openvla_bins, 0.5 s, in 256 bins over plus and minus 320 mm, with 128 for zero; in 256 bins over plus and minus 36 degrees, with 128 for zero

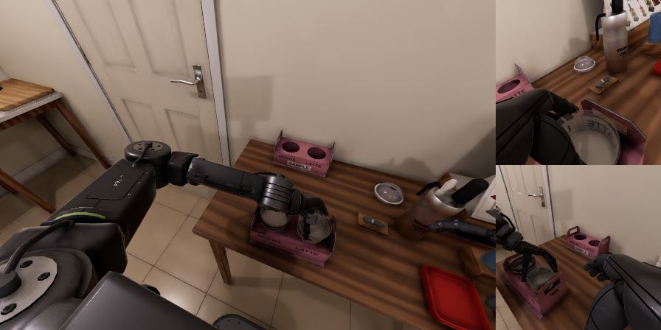R 364 168 332, -65 55 53, -2 -71 70, 81, tips 13 -23 96, 18 101 97, 3 102 98, -11 102 95, -24 98 78. L 189 163 524, 31 84 43, -69 52 -50, 81, tips 13 12 103, 18 -88 105, 4 -83 106, -11 -80 102, -23 -82 89. Base. Head 22 45. Camera 598, 0 -70 -71

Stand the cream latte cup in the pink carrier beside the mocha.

128 128 128 128 128 128 255 128 128 128 128 128 128 128 128 128 128 128 128 128 128 128 128 128 128 128 128 128 255 128 136 126 128 123 127 128 125 128 128 126 128 128 127 128 128 128 128 128 128
